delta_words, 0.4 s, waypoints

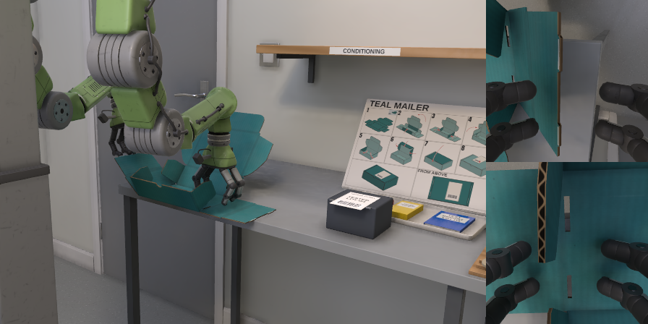R -59 393 1283, 0 100 0, -80 0 60, 57, tips 18 -37 139, 18 36 138, -18 35 137, -18 -34 138. L -331 322 1489, 23 96 -17, -77 29 57, 49, tips 18 33 132, 18 -32 131, -18 -32 131, -18 33 131. Base. Camera 1211, 0 22 98, 100 -2 0

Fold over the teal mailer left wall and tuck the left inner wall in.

R left 7 up 40 near 20 tipnear 1 tipleft 1 close 23t500510492i500486492m500489493r500511492 L left 49 down 39 away 34 tipnear 2 tipright 2 open 1t500500500i500500500m500500500r500500500 B500500500
